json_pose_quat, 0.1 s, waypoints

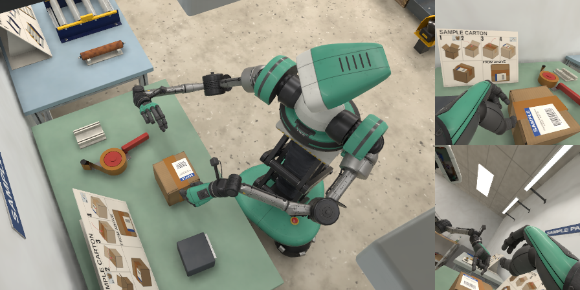R 472 -412 236, 29 90 -31, 14 28 95, 14, tips 15 32 124, 24 61 125, 6 61 125, -10 40 66, -21 39 59. L 563 -191 148, -14 -61 -78, -97 23 -2, 16, tips 15 -25 124, 15 -68 125, 6 -43 74, -10 -40 66, -21 -39 60. Base. Camera 1021 292 1577, -41 -32 -86, -67 74 5
{"right": {"position": [0.472, -0.412, 0.236], "rotation": [0.078, 0.143, 0.798, 0.581], "gripper": 0.014, "thumb": [0.015, 0.032, 0.124], "index": [0.024, 0.061, 0.125], "middle": [0.006, 0.061, 0.125], "ring": [-0.010, 0.040, 0.066], "little": [-0.021, 0.039, 0.059]}, "left": {"position": [0.563, -0.191, 0.148], "rotation": [0.258, 0.581, -0.742, 0.213], "gripper": 0.016, "thumb": [0.015, -0.025, 0.124], "index": [0.015, -0.068, 0.125], "middle": [0.006, -0.043, 0.074], "ring": [-0.010, -0.040, 0.066], "little": [-0.021, -0.039, 0.060]}, "base": [0.000, 0.000, 0.000]}

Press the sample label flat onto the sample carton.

{"right": {"gripper": 0.013, "thumb": [0.015, 0.033, 0.124], "index": [0.024, 0.060, 0.125], "little": [-0.022, 0.040, 0.058]}, "left": {"position": [0.535, -0.216, 0.158], "rotation": [0.280, 0.601, -0.707, 0.246], "gripper": 0.011, "thumb": [0.015, -0.028, 0.124], "index": [0.015, -0.065, 0.125], "ring": [-0.009, -0.041, 0.065], "little": [-0.020, -0.039, 0.060]}, "base": [0.000, 0.000, -0.001]}
